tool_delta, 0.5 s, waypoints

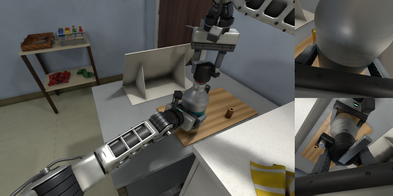R 182 223 406, 0 100 2, -98 0 19, 54. L 184 410 410, 70 34 63, 67 0 -74, 93. Base. Head -15 40. Camera 1308, 0 64 77, 100 0 0

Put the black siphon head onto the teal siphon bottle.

R500499515501502500490 L500500500500500500490
